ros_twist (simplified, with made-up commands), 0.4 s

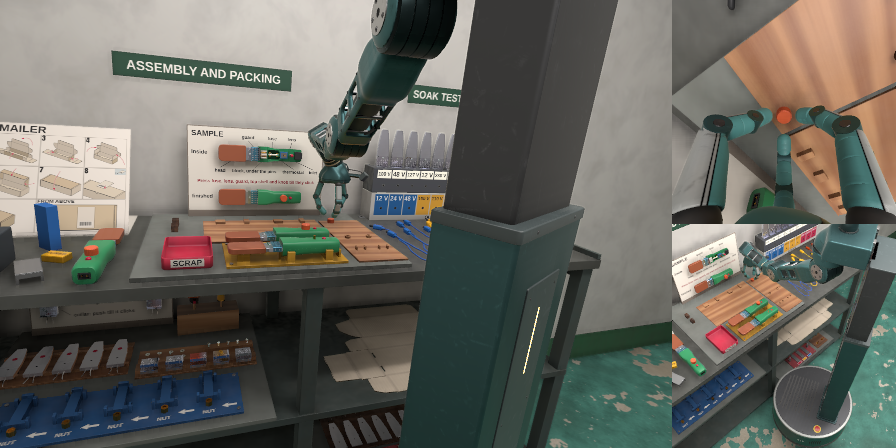R 556 -345 54, 0 1 -100, -6 100 1, 33, tips 0 -25 152, 22 12 152, -22 12 152. Base. Camera -313 537 357, 67 -70 -27, -70 -71 8

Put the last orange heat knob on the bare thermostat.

twist: {linear: {x: 0.001, y: 0.000, z: -0.009}, angular: {x: 0.00, y: 0.00, z: 0.00}}
gripper: {position: 0.033}
thumb: {thumb_x: 0.000, thumb_y: 0.000, thumb_z: 0.000}
index: {index_x: 0.000, index_y: 0.000, index_z: 0.000}
middle: {middle_x: 0.000, middle_y: 0.000, middle_z: 0.000}
cmd_vel: {linear: {x: 0.000, y: 0.000}, angular: {z: 0.000}}
